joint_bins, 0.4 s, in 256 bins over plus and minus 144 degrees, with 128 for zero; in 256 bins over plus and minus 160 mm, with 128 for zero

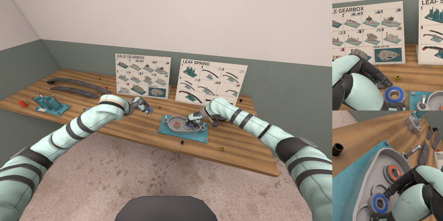R joints 51 45 -50 80 108 -68 -27, 523 -149 37, 0 0 -100, 25 97 0, 16, tips 13 19 104, 13 59 105, 5 38 54. L joints 45 44 -35 123 60 -90 120, 499 82 202, 16 -59 -79, -97 -26 0, 17, tips 13 -18 105, 13 -58 105, 5 -37 55. Torso joints 280. Base. Head 0 41. Camera 123 0 589, 69 0 -73, 0 -100 0

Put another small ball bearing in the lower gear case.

128 127 128 127 130 127 126 47 128 122 129 127 132 129 128 128 128 128 128 128 128 128 128 128 7 128 128 128 128 128 128 128 128 128 128 128 128 128 128 128
